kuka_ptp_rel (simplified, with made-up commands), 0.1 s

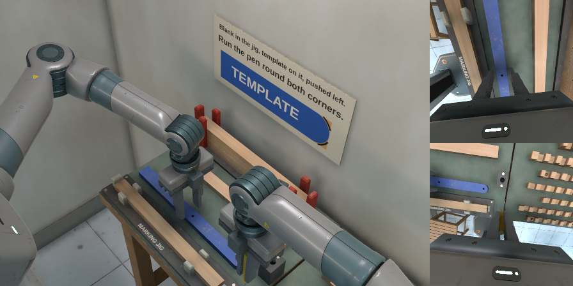R joints 95 26 -88 119 -83 91 -86, 480 -58 936, -2 0 -100, -1 -100 0, 12. L joints 95 43 -104 116 88 -79 -17, 539 205 840, 0 0 -100, 100 0 0, 44. Torso joints 633. Base. Camera 86 -416 1861, 46 52 -72, 75 -66 -1

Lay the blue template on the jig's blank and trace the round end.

R: GRIP(0.3)
L: PTP_REL {A1 -0.50, A2 0.00, A3 -0.14, A4 -0.08, A5 -0.54, A6 0.28, A7 0.04}
